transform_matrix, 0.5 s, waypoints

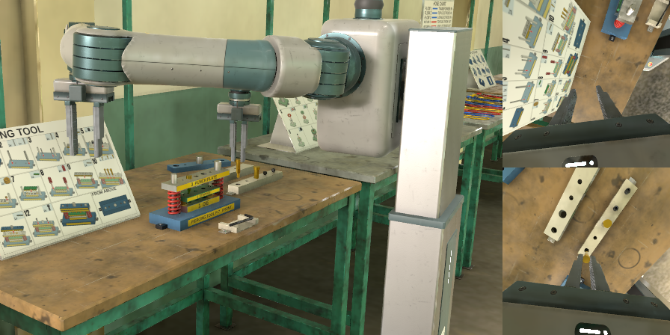R 517 -259 111, 0 0 -100, -96 -28 0, 17. L 614 322 229, 0 0 -100, -96 -28 0, 49. Base. Camera -402 1490 579, 43 -87 -24, -89 -45 3
right matrix: 0.282 -0.960 0.000 0.517 -0.960 -0.282 0.002 -0.259 -0.002 -0.001 -1.000 0.111; gripper: 0.017
left matrix: 0.284 -0.959 -0.001 0.614 -0.959 -0.284 0.004 0.322 -0.004 0.000 -1.000 0.229; gripper: 0.049
base: 0.000 0.000 0.000

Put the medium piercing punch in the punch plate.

right matrix: 0.283 -0.959 -0.001 0.539 -0.959 -0.283 0.001 -0.172 -0.001 0.000 -1.000 0.203; gripper: 0.000
left matrix: 0.284 -0.959 -0.001 0.614 -0.959 -0.284 0.004 0.322 -0.004 -0.001 -1.000 0.229
